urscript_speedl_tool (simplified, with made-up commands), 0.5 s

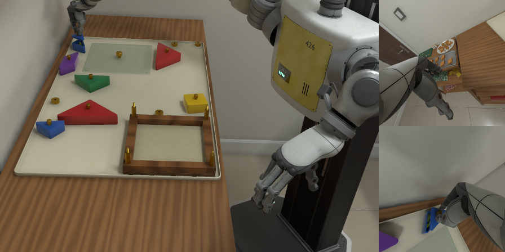R -398 726 1668, -3 100 5, -67 -5 74, 2, tips 16 37 134, 17 61 135, 7 49 68, -11 46 60. L 219 576 630, 0 100 0, 90 0 43, 104, tips 9 10 133, 25 -112 135, 6 -113 135, -11 -113 131. Base. Camera 810, 3 57 82, 100 -6 0

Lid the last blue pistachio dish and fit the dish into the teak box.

right: speedl(in_tool([0.000, -0.003, 0.026, 0.03, 0.02, -0.03]), a=5)
right: rq_move(255)
right: set_thumb([0.000, 0.000, 0.000])
right: set_index([0.000, 0.000, 0.000])
right: set_middle([0.000, 0.000, 0.000])
right: set_ring([0.000, 0.000, 0.000])
left: speedl(in_tool([0.000, 0.000, 0.000, 0.00, 0.00, 0.00]), a=5)
left: rq_move(0)
left: set_thumb([0.000, 0.000, 0.000])
left: set_index([0.000, 0.000, 0.000])
left: set_middle([0.000, 0.000, 0.000])
left: set_ring([0.000, 0.000, 0.000])
set_base([0.000, 0.000, 0.000])
